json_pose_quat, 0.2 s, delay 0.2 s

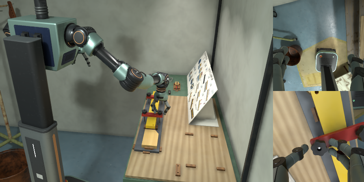R 372 -560 111, 0 0 -100, 3 100 0, 44, tips 0 -31 145, 12 30 146, -12 30 147. L 593 182 268, 0 0 -100, 0 -100 0, 126, tips 0 75 145, 12 -74 147, -12 -74 147. Base. Camera -1015 -997 936, 83 36 -42, 40 -92 0
{"right": {"position": [0.372, -0.560, 0.111], "rotation": [0.000, 0.013, 1.000, 0.002], "gripper": 0.044, "thumb": [0.000, -0.031, 0.145], "index": [0.012, 0.030, 0.146], "middle": [-0.012, 0.030, 0.147]}, "left": {"position": [0.593, 0.182, 0.268], "rotation": [0.000, -1.000, 0.001, 0.000], "gripper": 0.126, "thumb": [0.000, 0.075, 0.145], "index": [0.012, -0.074, 0.147], "middle": [-0.012, -0.074, 0.147]}, "base": [0.000, 0.000, 0.000]}

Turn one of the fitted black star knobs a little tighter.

{"right": {"position": [0.372, -0.560, 0.112], "rotation": [0.001, 0.015, 1.000, 0.001], "gripper": 0.033, "thumb": [0.000, -0.026, 0.145], "index": [0.012, 0.025, 0.147], "middle": [-0.012, 0.025, 0.147]}}
